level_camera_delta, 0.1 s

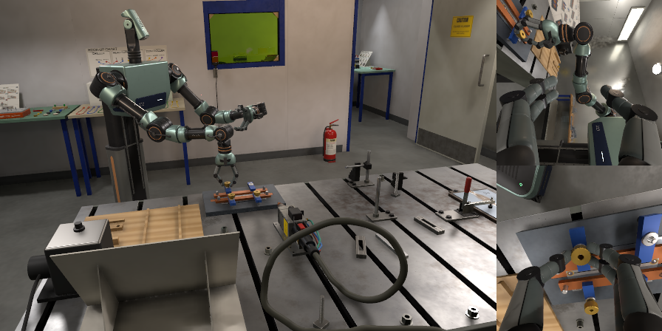R -121 639 1541, 0 100 0, 100 0 6, 20, tips 0 -18 145, 12 18 146, -12 19 147. L -72 412 1814, -52 4 -85, -8 -100 0, 64, tips 0 41 146, 12 -40 147, -12 -40 147. Base. Camera 707, -1 34 94, 100 4 0

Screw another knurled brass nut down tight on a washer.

R501499501500557499485t500523489i500482493m500480492 L500500500500500500499t500499500i500500500m500500500 B500500500
